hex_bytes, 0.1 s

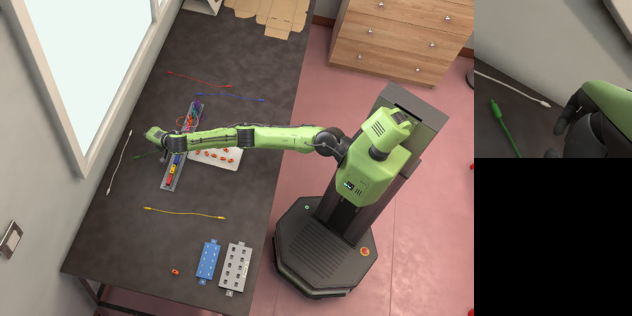R -223 1616 1076, -9 96 28, -79 -24 57, 9, tips 17 30 107, 18 65 108, 7 43 74, -10 40 66. Base. Camera 1669, 6 84 53, 100 -7 0

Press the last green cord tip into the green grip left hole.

85D82782583F8A08A7E68800800800800800800800800800800800800800800800
